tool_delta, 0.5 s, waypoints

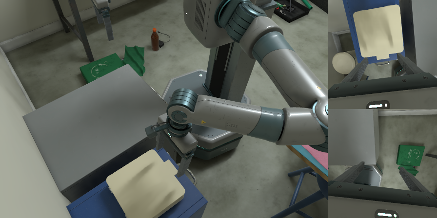R -276 703 970, 0 100 0, -45 0 89, 128. L 6 761 357, -13 99 -9, -58 0 82, 105. Base. Camera 893, -1 81 59, 100 2 0

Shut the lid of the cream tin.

R500500500 L423500432500506500523 B500500500
